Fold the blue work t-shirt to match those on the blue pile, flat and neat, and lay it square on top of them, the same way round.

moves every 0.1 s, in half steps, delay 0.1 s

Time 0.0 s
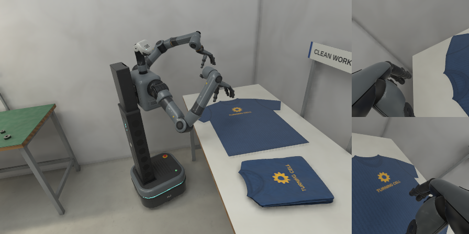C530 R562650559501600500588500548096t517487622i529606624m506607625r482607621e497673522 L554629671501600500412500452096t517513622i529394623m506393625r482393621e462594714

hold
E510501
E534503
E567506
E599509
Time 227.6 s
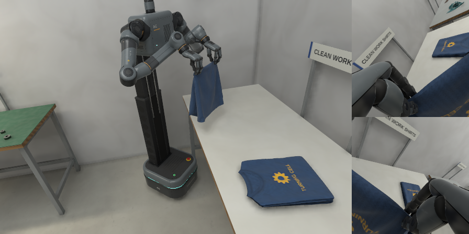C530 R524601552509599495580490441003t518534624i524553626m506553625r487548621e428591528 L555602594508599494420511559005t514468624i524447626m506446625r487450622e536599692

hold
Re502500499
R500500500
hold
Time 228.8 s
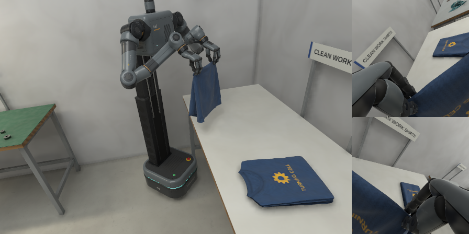C530 R524602551509599494581489442003t518534624i524553626m506553625r487548621e426596534 L554602593509599494419511558005t514468624i524447626m506446625r487450622e536599691

hold
L500500500
hold
hold
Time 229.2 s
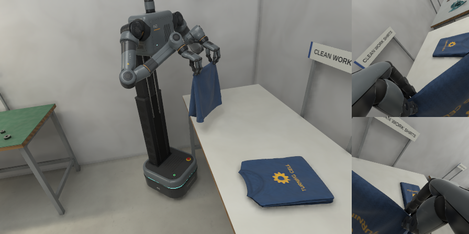C530 R524602551509599494581489442003t518534624i524553626m506553625r487548621e426595532 L554602593509599494419511558005t514468624i524447626m506446625r487450622e536599691

hold
hold
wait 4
Re500516517
Re500500500
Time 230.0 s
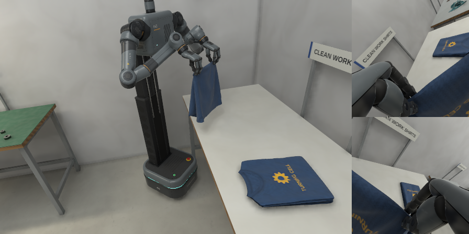C530 R524602551509599494581489442003t518534624i524553626m506553625r487548621e426595532 L554602593509599494419511558005t514468624i524447626m506446625r487450622e536599690

B500500497
B500500490
B500500479
R496500498e499518523 L499498498 B500500468
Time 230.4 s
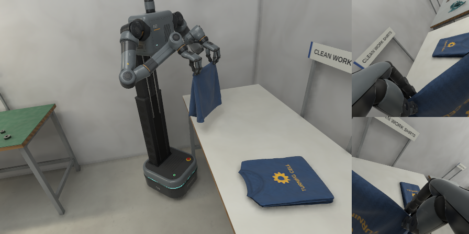C530 R523602551509599494580489441003t518534624i524553626m506553625r487548621e425595533 L554602593508599494420511559005t514468624i524447626m506446625r487450622e536599690

Re500520523 L498498497 B500500460
B500500452
R499498498 B500500446
L499500499 B500500440
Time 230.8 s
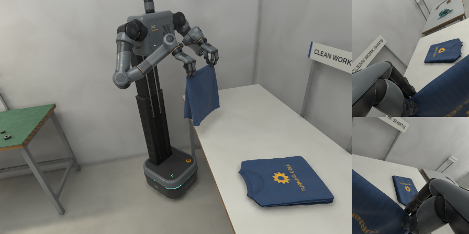C530 R512602542508599493573490432003t518534624i524553626m506553625r487548621e413597539 L548602580508599493427511568005t514468624i524447626m506446625r487450622e542600679

B500500434
B500500428
R497498500 B500500424
L497498500 B500500421
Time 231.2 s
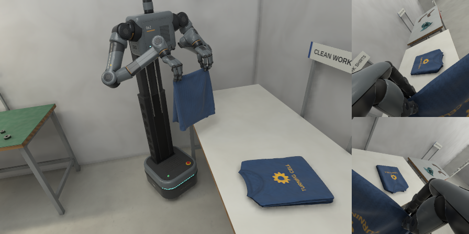C530 R492602532507599492558489419003t517534624i524553626m506553625r487548621e394597548 L535602562506599491442511581005t515468624i524447626m506446625r487450622e548600660

R497500501e501504506 B500500420
Re503504506 B500500420
B500500420
B500500420
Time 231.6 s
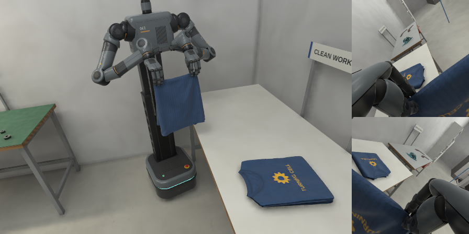C530 R465602524504599491537490408003t517534624i524553626m506553625r487548621e375598565 L514602544504599490463511592005t516468624i524447626m506446625r487450622e551600635

B500500424
B500500427
B500500433
B500500438
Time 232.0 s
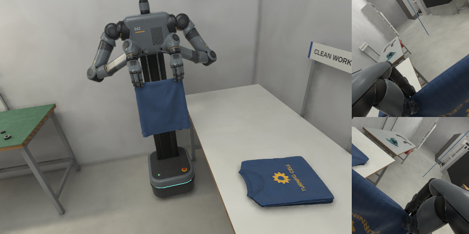C530 R439602524502599490514489402003t517534624i524553626m506553625r487548621e360598584 L490602531501599490485511598005t516468624i524447626m506446625r487450622e547600611

B500500445
B500500452
R502498500 B500500461
L502500500 B500500470
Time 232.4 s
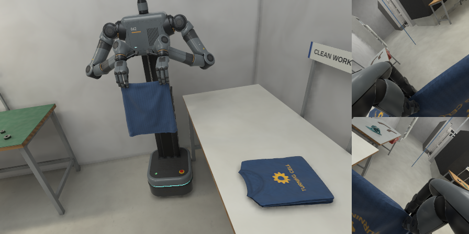C530 R419602528500599489497489401003t516534624i524553626m506553625r487548621e352598601 L471602526500599489503511599005t517468624i524447626m506446625r487451622e542600595

R502500500 L504500500 B500500478
Re496494496 B500500487
R504500500e477476484
L502500502 B503500500
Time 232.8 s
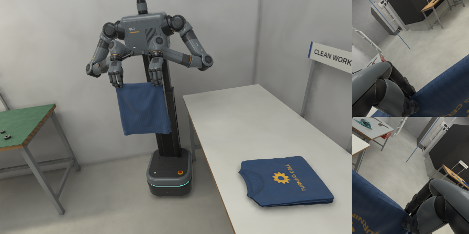C530 R411602530499599489490489401003t516534624i524553626m506553625r487548621e349597607 L463602525499599489510511599005t517468624i524447626m506446625r487451622e539600588

B509500501
B515500501
B520500501
B525500501
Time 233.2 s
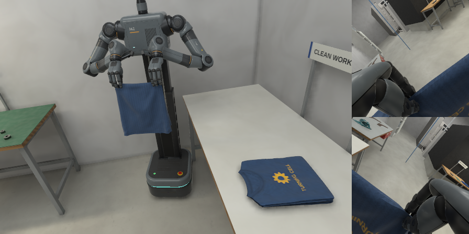C530 R412601527499599489490489401003t516534624i524553626m506553625r487548621e346595602 L463601522499599489510511599005t517468624i524447626m506446625r487451622e538600585

B530500500
B535500500
B540500500
R500500498 B544500500
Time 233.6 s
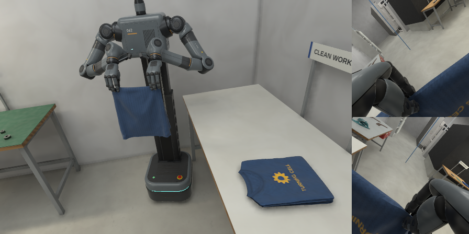C530 R410602514499599489490489401003t516534624i524553626m506553625r487548621e345595589 L462602509499599489510511599005t517468624i524447626m506446625r487451622e537600572

L500500496 B548500500
B552500500
B556500500
B559500500
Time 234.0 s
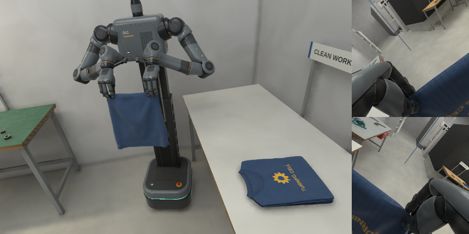C530 R409602493499599489490489401003t516534624i524553626m506553625r487548621e343595568 L460601488499599489510511599005t517468624i524447626m506446625r487451622e535600551

B563500500
B566500500
B567500500
B569500500
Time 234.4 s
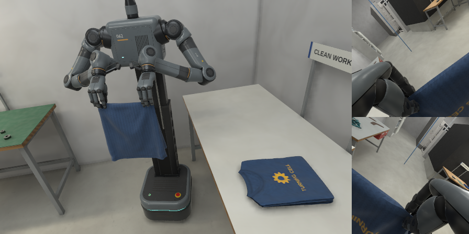C530 R406602465499599489490489401003t516534624i524553626m506553625r487548621e341595541 L458601460499599489510511599005t517468624i524447626m506446625r487451622e533600524

B570500500
B571500500
B573500500
B573500500
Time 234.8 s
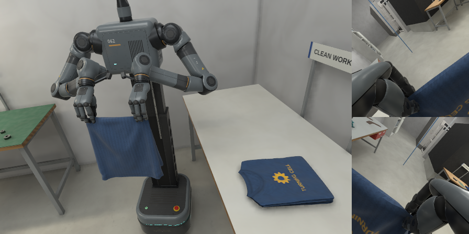C530 R403602434499599489490489401003t516534624i524553626m506553625r487548621e338595510 L455602429499599489510511599005t517468624i524447626m506446625r487451622e530600493

B573500500
B572500500
B570500500
B569500500
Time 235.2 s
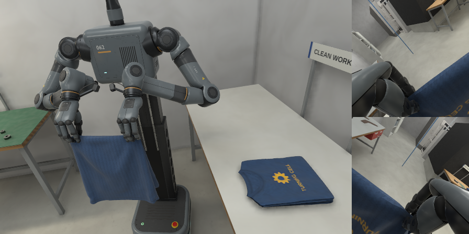C530 R400602402499599489490489401003t516534624i524553626m506553625r487548621e335595478 L452602397499599489510511599005t517468624i524447626m506446625r487451622e527600461

B568500500
B565500500
B563500500
B561500500
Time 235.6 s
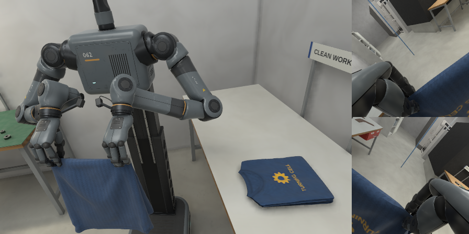C530 R397602372499599489490489401003t516534624i524553626m506553625r487548621e332595448 L449602367499599490510511599005t517468624i524447626m506446625r487451622e524600431

B557500500
B553500500
B549500500
B546500500
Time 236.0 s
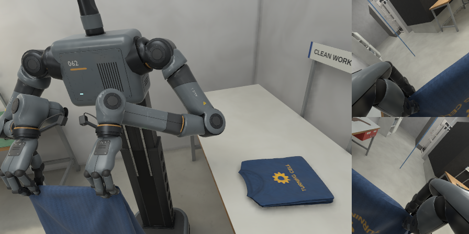C530 R395602346499599490490490401003t516534624i524553626m506553625r487548621e330595423 L446602341499599490510510599005t517468624i524447626m506446625r487451622e521600406

B541500500
B536500500
B531500500
B526500500
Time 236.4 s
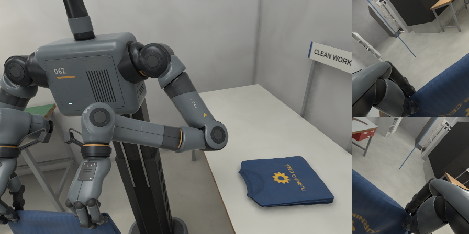C530 R393602328499599490490490401003t516534624i524553626m506553625r487548621e328595404 L445602323499599490510510599005t517468624i524447626m506446625r487451622e520600387

B521500500
B516500500
B510500500
hold
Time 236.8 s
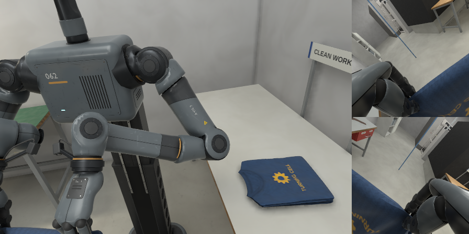C530 R392602318499599490490490401003t516534624i524553626m506553625r487548621e327595394 L444602313499599490510510599005t517468624i524447626m506446625r487451622e519600377

B501500502
B500500506
B500500513
B500500521
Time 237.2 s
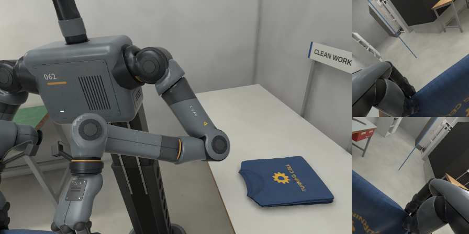C530 R393602317500599489490489401003t516534624i524553626m506553625r487548621e327595393 L444601313499599489509511599005t517468624i524447626m506446625r487451622e519600377

Re519516509 B500500528
L504500498 B500500533
B500500538
R502498502 B500500544
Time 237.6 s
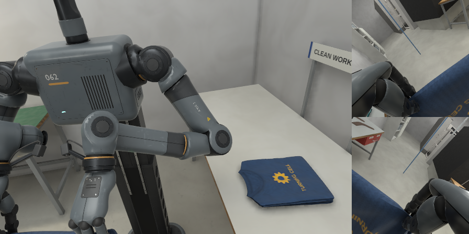C530 R401602314500599490498490401003t516534624i524553626m506553625r487548621e332597386 L453602314500599489501511599005t517468624i524447626m506446625r487451622e523599384

B500500549
R500500500500498500500e494494494 B500500554
R502500500e495494493 B500500558
Re498498498 L502500500 B500500562
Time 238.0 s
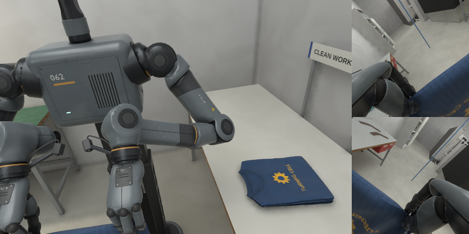C530 R418602312502599490513489401003t517534624i524553626m506553625r487548621e338596372 L469602319501599489487511599005t517468624i524447626m506446625r487451622e528600398

B500500567
B500500571
B500500574
B500500577
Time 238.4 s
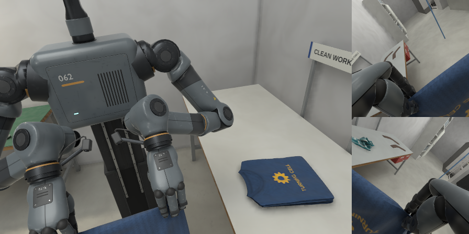C530 R441602312504599490533489406003t517534624i524553626m506553625r487548621e351596354 L490602329503599490467511594005t516468624i524447626m506446625r487451622e531600419

B500500580
B500500582
B500500583
R502498501 B500500584
